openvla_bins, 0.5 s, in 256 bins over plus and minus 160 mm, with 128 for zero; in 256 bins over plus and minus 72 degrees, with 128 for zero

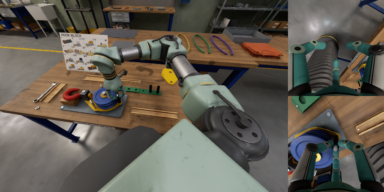R -157 -1 570, 1 61 79, 37 73 -57, 14, tips 0 -16 146, 13 7 146, -12 7 146. L -561 205 225, 0 64 77, -67 -57 47, 57, tips 0 36 138, 32 -18 138, -32 -18 138. Base. Head -37 50. Camera 1361, 0 -64 -77

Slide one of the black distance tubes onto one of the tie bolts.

128 126 126 128 128 128 31 128 115 133 140 137 135 116 136 134 128 128 128 128 128 128 102 128 128 128 128 128 128 128 128 128 128 128 128 128 128
